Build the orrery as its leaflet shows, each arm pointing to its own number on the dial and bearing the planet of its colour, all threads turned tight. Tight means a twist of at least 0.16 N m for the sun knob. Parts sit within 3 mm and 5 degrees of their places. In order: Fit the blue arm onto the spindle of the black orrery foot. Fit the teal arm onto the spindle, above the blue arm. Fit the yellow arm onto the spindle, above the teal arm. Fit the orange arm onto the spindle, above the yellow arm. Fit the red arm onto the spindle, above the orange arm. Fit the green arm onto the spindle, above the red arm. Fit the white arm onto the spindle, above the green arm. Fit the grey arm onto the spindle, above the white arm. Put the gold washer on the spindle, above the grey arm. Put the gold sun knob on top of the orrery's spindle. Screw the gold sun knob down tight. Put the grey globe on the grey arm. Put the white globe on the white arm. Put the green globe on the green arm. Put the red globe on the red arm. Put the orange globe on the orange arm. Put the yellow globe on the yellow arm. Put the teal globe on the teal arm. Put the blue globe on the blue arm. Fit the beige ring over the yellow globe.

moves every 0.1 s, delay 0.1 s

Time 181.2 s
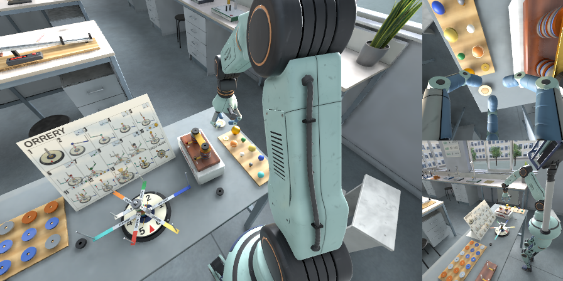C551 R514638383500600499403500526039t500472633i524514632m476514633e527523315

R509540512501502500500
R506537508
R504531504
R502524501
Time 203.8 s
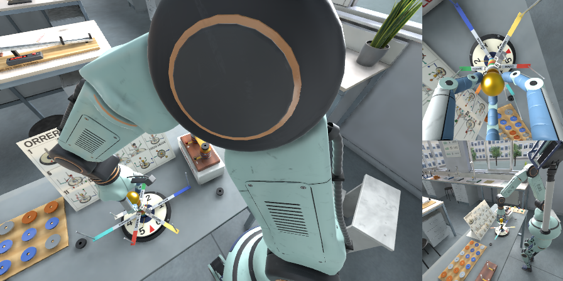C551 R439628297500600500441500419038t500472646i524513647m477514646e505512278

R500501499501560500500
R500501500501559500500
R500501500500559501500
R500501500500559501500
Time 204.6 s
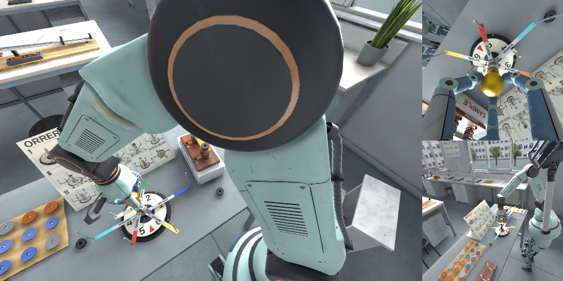C551 R439628297501600500435501576038t500473646i523515646m476514646e505512278

R500501500500559500500
R500501500500560500500i490494496m509495497
R500500500500560500500
R500500499501559500500
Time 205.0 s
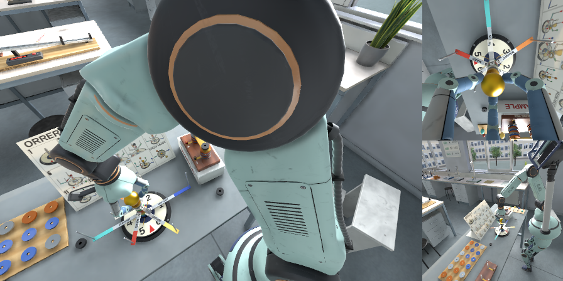C551 R439628297500600499518500598038t500473646i523515646m476515646e505512278

R500500499501559500500
R500499499500560501500
R500498500500560501500
R500498500500556500500
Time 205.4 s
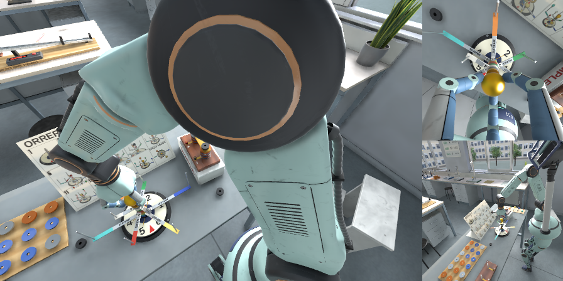C551 R439628297500600499588500548038t500474646i524515646m477515646e506512278

R500498499501534500500
R500498499501511500500
R500498499500502500500
hold
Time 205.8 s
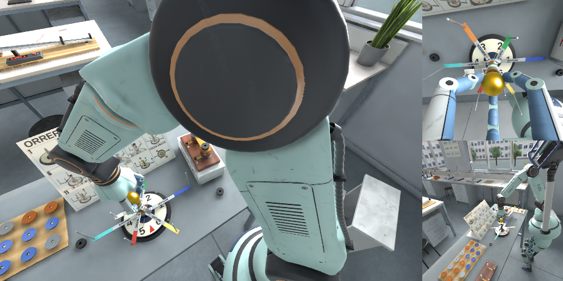C551 R439628297500600500600500496038t500473646i524514647m477515646e506512278

Rt500506498i491496497m506496498
Rt500502499i497499499m502498499
Rt500499500i501501500m499500500
R500499500t500497500i503502500m497502500
R500499500t500496500i503502500m497502500
hold
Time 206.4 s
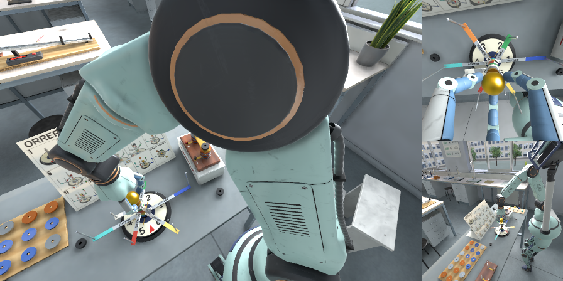C551 R439628297500600500600500496042t500471646i526516647m476516646e506512278

Rm498501500
Rt500499500m498500500
R500500500500496500500t500499500
R500500500500475500500
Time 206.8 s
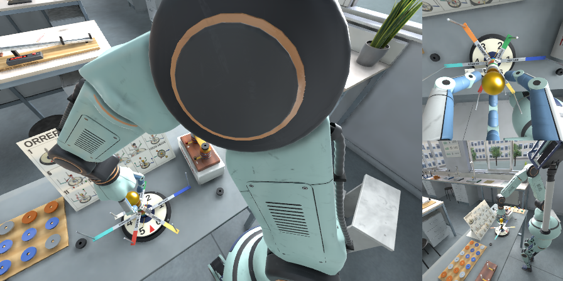C551 R439628297500600500600500497048t500468646i528517647m473517646e506512278

R500500500500453500500
R500500500500443500500m499500500
R500500500500441499500
R500500500500441499500
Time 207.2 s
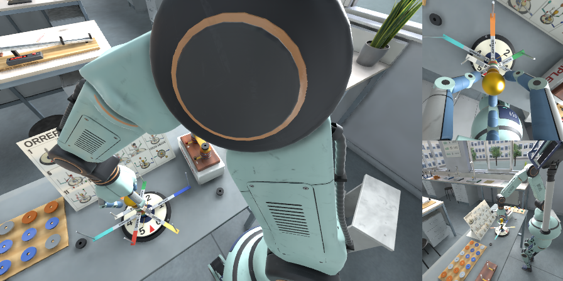C551 R439628297500600500578500562049t500468646i528517647m472517646e506512278

R500501500499442500500
R500501501499441500500
R500500501500440499500
R500500500500441499500
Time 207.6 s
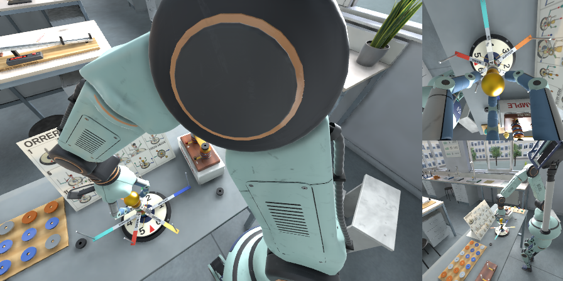C551 R439628297500600500501500600049t500468646i528517647m472517646e506512278

R500500500499441500500
R500500500499442500500
R500500500500441500500
R500500500500442500500
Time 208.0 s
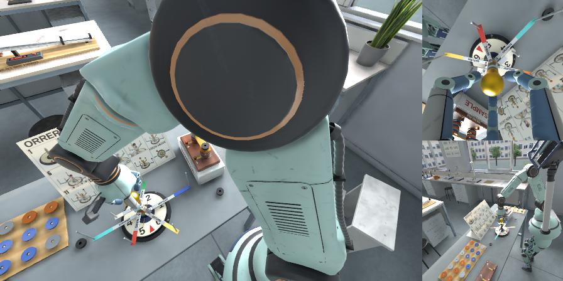C551 R439628297500600500416500554049t500468646i528517647m472517646e506512278

R500500500500442499500
R500500501500441499500
R500501500500440499500
R500501500500441500500
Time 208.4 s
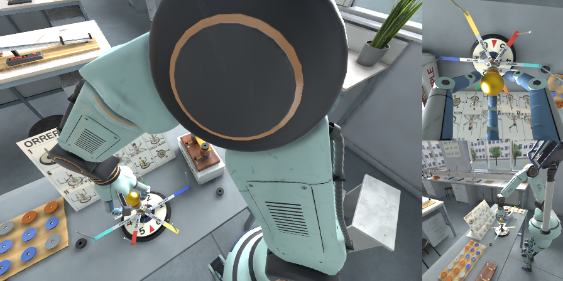C551 R439628297500600500405500468049t500468646i528517647m472517646e505512278

R500500500500441500500
R500500501500441499500
R500500500500442499500
R500500500499441500500
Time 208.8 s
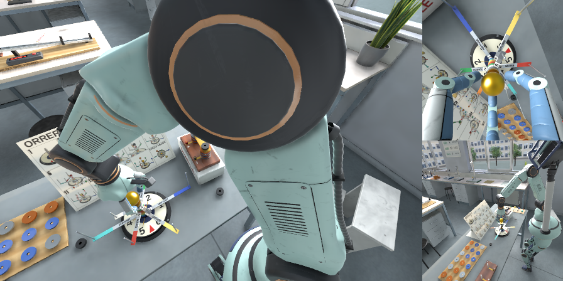C551 R439628297500600500466500406049t500468646i528517647m472517646e505512278

R500500500499441500500
R500500500500440500500
R500500500500441500500
R500500500500442499500
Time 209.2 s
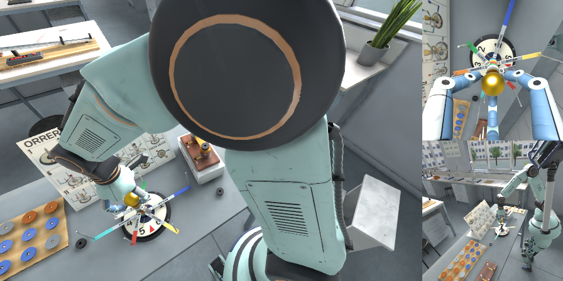C551 R439628297500600500543500410049t500468646i528517647m472517646e505512278

R500500500500445500500t500504500i495497499m504498500
R500500500500466500500
Rt500504500m504498500
Rt500504500i496497500m504497500
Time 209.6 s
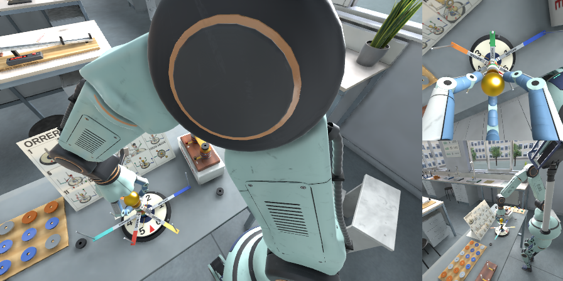C551 R439628297500600500588500453042t500471646i525515646m474515646e505512278

Rt500504500i501500500m504497500
Rt500501499i498498499m502499499
Rt500504498i494496497m506496497
Rt500505498i491495497m508495497
R500500500500504500500t500506498i491495497m508495497
R500500500500525500500t500507498i490494497m509495497
R500500500500547500500t500508498i489494496m510494496
